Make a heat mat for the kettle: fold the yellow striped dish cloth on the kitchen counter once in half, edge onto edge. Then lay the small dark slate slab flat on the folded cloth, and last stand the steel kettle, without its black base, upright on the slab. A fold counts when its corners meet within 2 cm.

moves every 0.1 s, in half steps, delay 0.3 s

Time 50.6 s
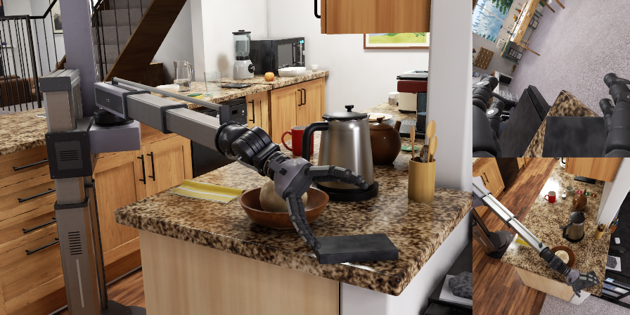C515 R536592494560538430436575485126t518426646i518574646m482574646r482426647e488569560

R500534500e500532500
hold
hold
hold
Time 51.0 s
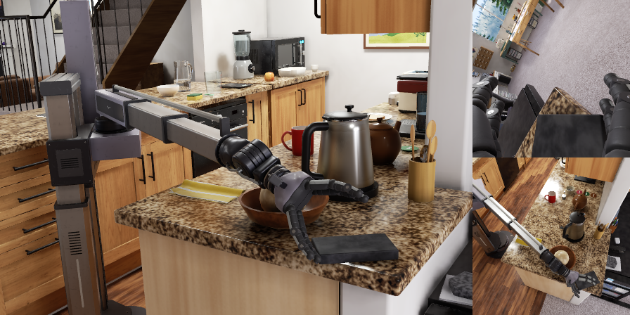C515 R536600494560537430436575485126t518426646i518574646m482574646r482426647e488576560

R504500507502498499500
R508500514501496498500
R515498521501494498500
R518498526503492495500
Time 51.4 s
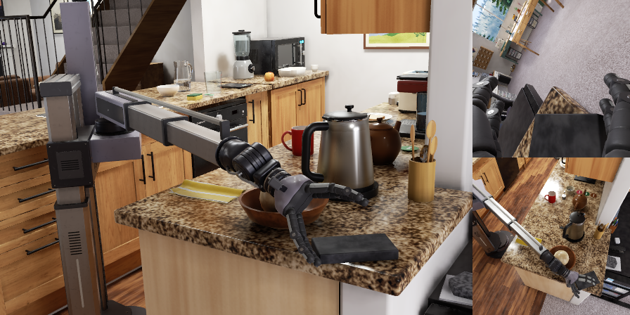C515 R536600494560537430436575485126t518426646i518574646m482574646r482426647e488578560

R522500533505492494500
R528500537507492494500t500500501m500496502
R527500536507490494500m500494503
R527498534506490492500m500493503
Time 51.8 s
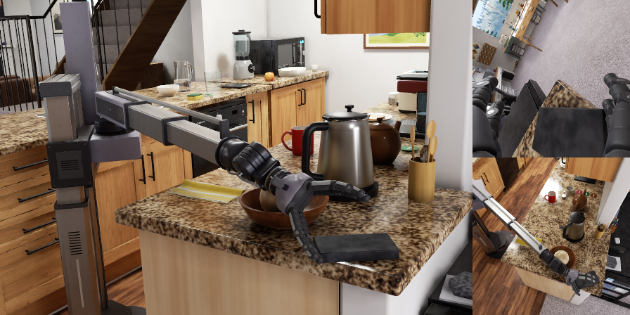C515 R539600498564537433438576482126t518426646i518574646m482578645r482426647e488577561

R527498534508492491500m500492503
R529498535508492491500m500491504
R527498534507490494500
R524498532507490494500m500491503
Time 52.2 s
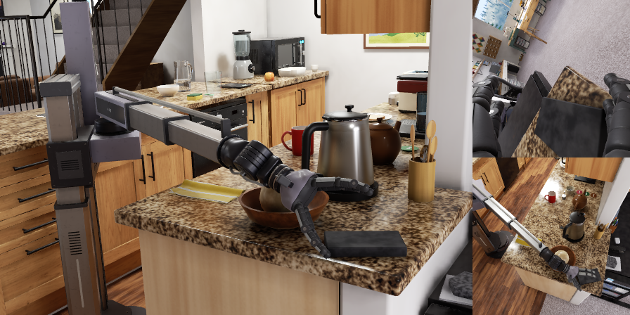C515 R543600505570536438442579481126t518426647i518574646m482578645r482426647e488578565

R524498532507490494500m500491503
R524498532507492494500
R523498527507492494500m500493503
R518498520505494496500
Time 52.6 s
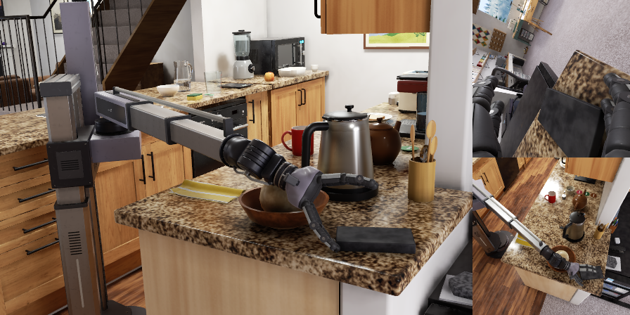C515 R548600512575536445446582480126t518426647i518574646m482575646r482426647e490578567

R512498513503496497500
hold
hold
hold
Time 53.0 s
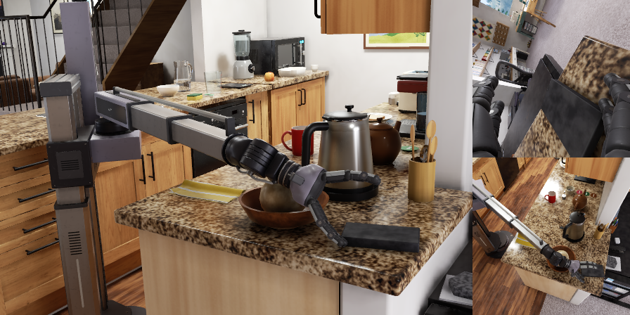C515 R552600516578536450449583480126t518426647i518574646m482573647r482426647e491578569

Rm500497501
Rm500499500
hold
R500494500m500501499e500494500
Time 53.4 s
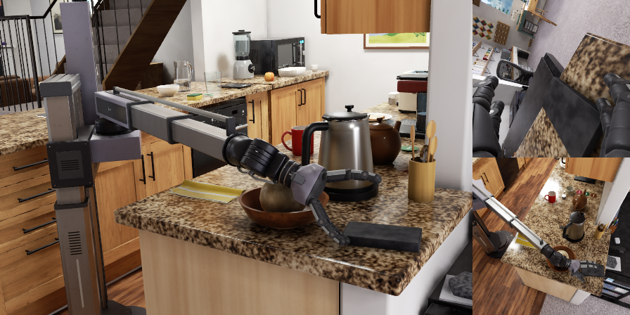C515 R552599517579536450449584480126t518426647i518574646m482570648r482426647e491578570

R500482500m500502499e500482500
R500474500m500503499e500472500
R500476500m500504499e500476500
R500488500e500488500
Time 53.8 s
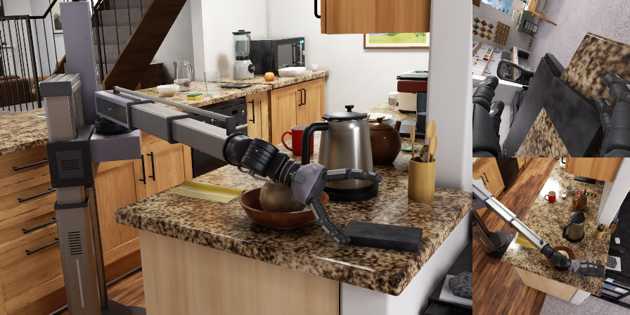C515 R552599517579536450450584480126t518426647i518574646m482570648r482426647e491577570

hold
hold
R501502498493496506500t500504500i500496500m500497500r500503500
R503504497485492513500t500509500i500491500m500491500r500509500
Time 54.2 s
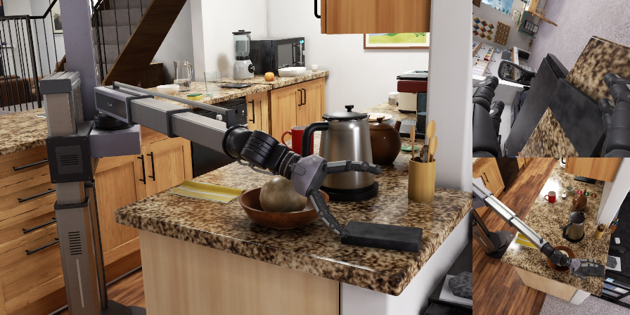C515 R552595517579536450450584480126t518426647i518574646m482574647r482426647e491573570

R508508500480486518500t500507501i500495502m500496502r500504502
R512512505479484521500t500513503i500480504m500480504r500520504
R514518506480482523500t500500499i500497499m500498499r500503499
R517518507480484525500t500499498i500501498m500502498r500499498
R517518507480484523500t500497498i500505497m500505497r500495497
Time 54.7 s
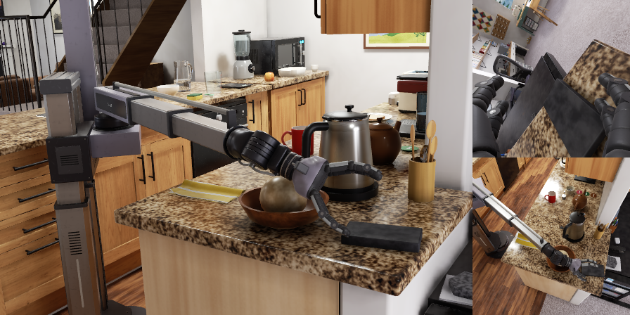C515 R553596517579537451445578470118t518433647i518567647m482568648r482432647e492573569

R517516507478482523500t500504501i500493501m500494501r500506501
R514514506476484524500t500518502i500471501m500472501r500529501
R514512506475484522500t500502500i500501500m500501500r500499500
R513512509477484521500t500495498i500511498m500509498r500491498
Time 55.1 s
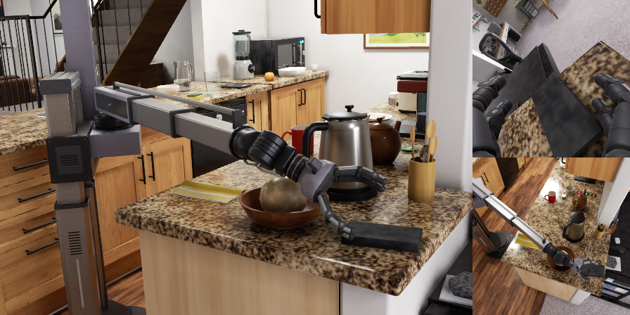C515 R556600519578543455438562452111t518435647i518563647m482564648r482436647e496573568

R509516508478484523500
R507518510480486525500
R506520513481486527500m500502499
R505524515483484526500
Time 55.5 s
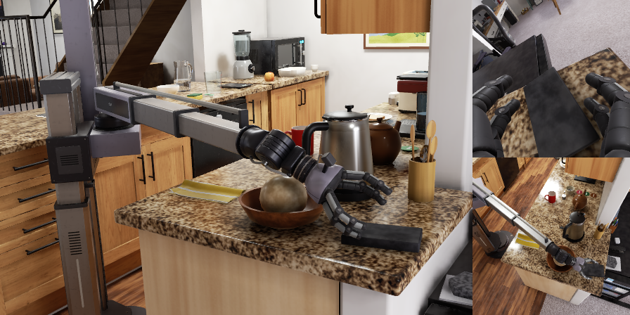C515 R559602520576548456436541435099t518441648i518556648m482557649r482444648e500573569

R505526515485484527500
R502524512487486525500
R501522510490488524500
R498518507493492519500
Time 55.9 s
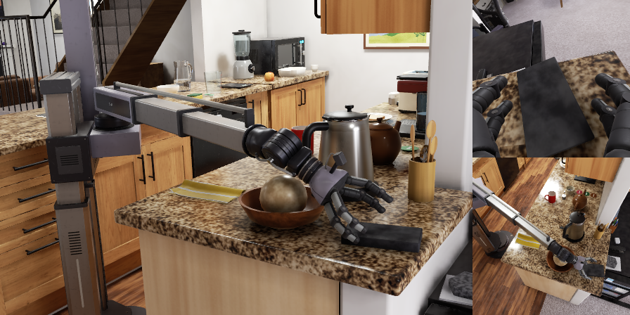C515 R561607523571556457438519423110t518437647i518563647m482563647r482438647e504573571

R498514507496494514500
hold
hold
hold
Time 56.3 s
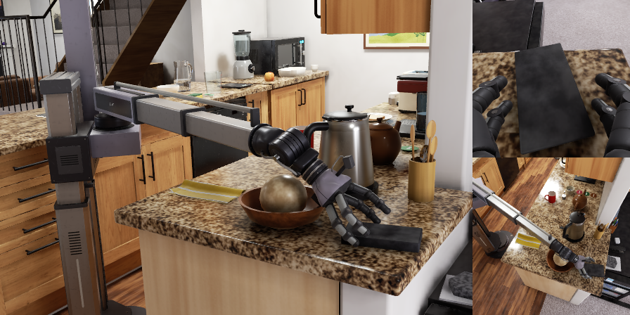C515 R561612525565563458444503417110t518437646i518563646m482563647r482438647e507573572

Rt500507500i500494500m500495500r500505500
Rt500513500i500488500m500489500r500511500
Rt500512500i500488500m500488500r500512500
Ri500488500m500488500r500511500
Rt500503500i500489500m500488500r500499500
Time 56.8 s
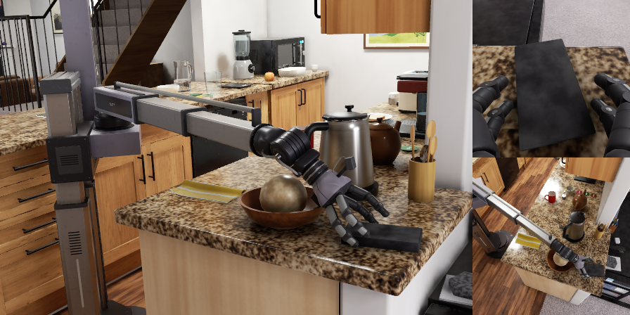C515 R560613526564565458445501417103t518441647i518560646m482560647r482440647e508573572

Rt500503500i500495500m500501500r500499500
Rt500505500i500495500
Rt500498500i500496500m500495500r500505500
Rt500507500i500481498m500478499r500520500
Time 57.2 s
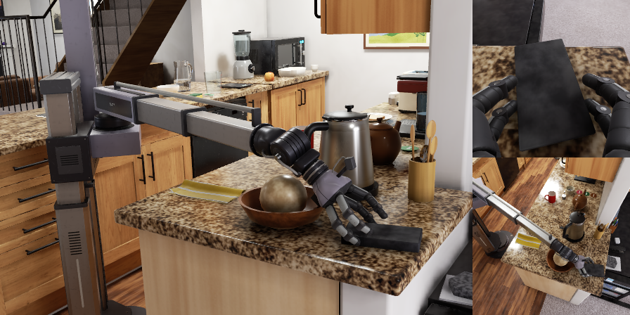C515 R560613525564565458445501417078t518451647i518545646m482551647r482446647e508573572

Rt500519498i500466492m500461494r500537496
Rt500529495i500459486m500450488r500549490
Rt500519496i500474491m500453490r500546491
Rt500486502i500530507m500491500r500511500
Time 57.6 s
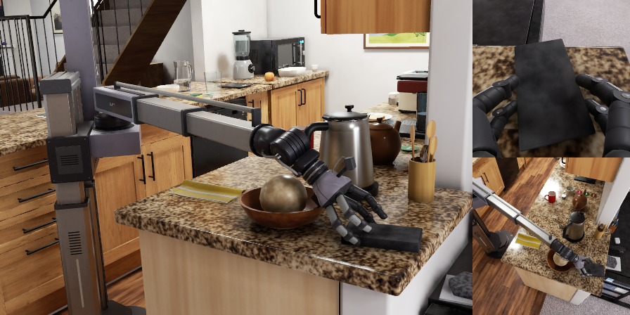C515 R560613525564565458445501417060t518457647i518533646m482551646r482448647e508573572

Rm500490500r500513500
Ri500533507m500488500r500515500
Rm500485500r500517499
Rt500499500m500483500r500519499
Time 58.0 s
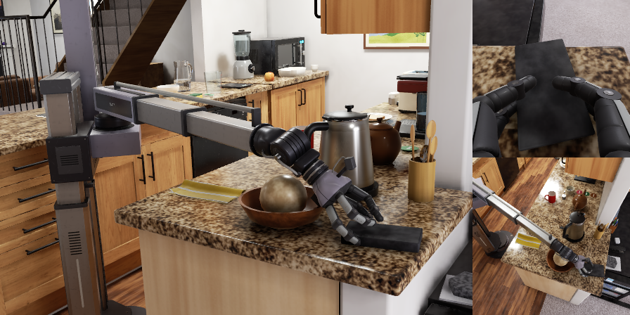C515 R560613526564565458445501417036t518468646i518520644m482550646r482448647e508573572

R500496500m500482500r500521499
R500482500m500480499r500523498e502482499
R500464500m500478499r500524498e500466500
R498454501498500501500m500476499r500526498e500456500
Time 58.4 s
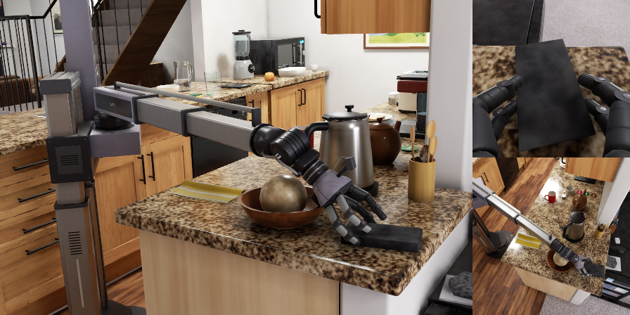C515 R560613526564565458445501417067t518458647i518542647m482551646r482449646e508573572

R498458501m500475498r500527497e500460500
R498474501m500473498r500529497e500476500
Rm500472497r500530496
Rm500470497r500532496
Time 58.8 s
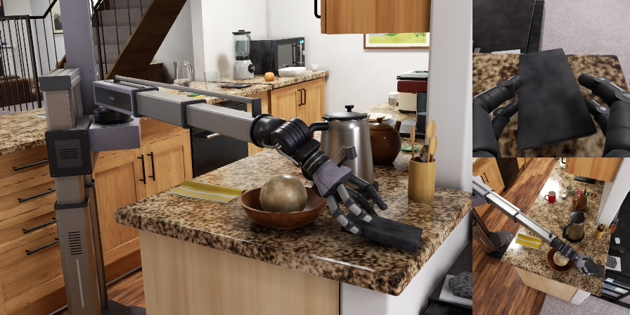C515 R561606525563565458445500417067t518458647i518542647m482551646r482449646e508567572

Rm500468496r500533495
Rm500467496r500535495
Rm500465495r500536494
R502498508m500464495r500538494
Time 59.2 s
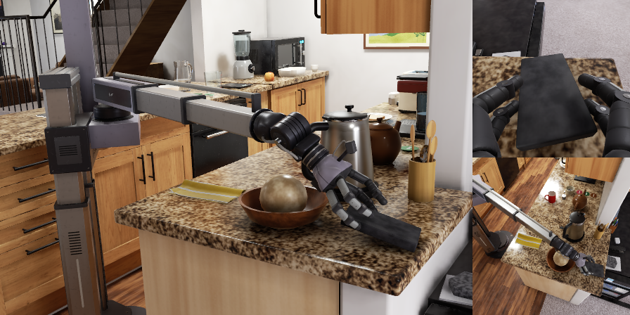C515 R560604525563565458445500417067t518458647i518542647m482551646r482449646e508564572

R505500517m500462494r500539493
R512500532502502501500m500461494r500540493
R516502547m500459493r500541492
R521504556503500503500m500458492r500542491
R519506557504498505500m500456491r500543491
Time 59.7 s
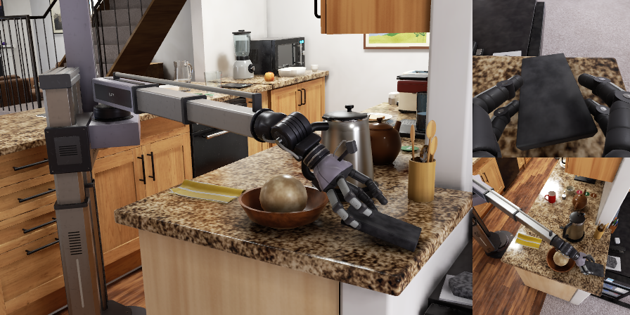C515 R561604527563565457444499417067t518458647i518542647m482551646r482450646e508564574

R517508556506496505500m500455491r500544491
R515510558506496507500m500454491r500545491
R514512559507494508500m500453490r500546490
R509514556507494508500
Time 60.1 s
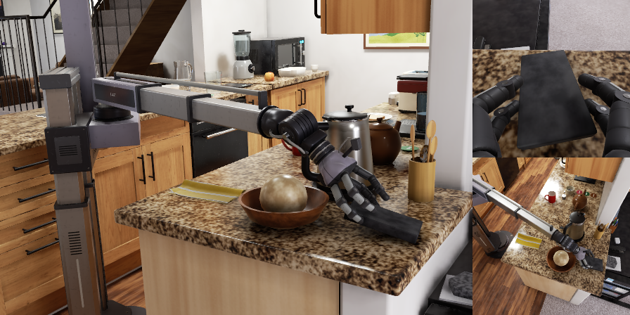C515 R565606538561567458444499417067t518458647i518542647m482551646r482450646e513564583

R506516555507492510500
R504516555508492512500
R499516552506492513500
R495516545505492511500
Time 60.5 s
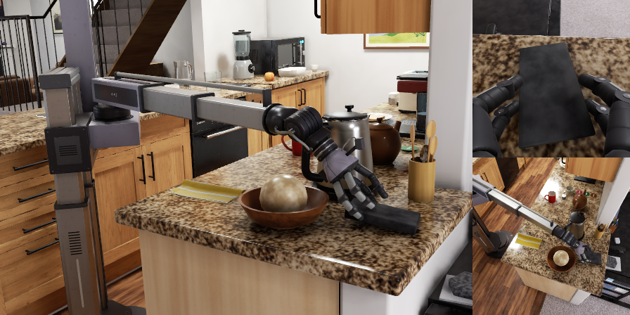C515 R568609550559572463447500415068t518458647i518542647m482551646r482451646e516564592

R494514535505492509500
R495512526504494507500
R497506518502496506500
Rm500452490
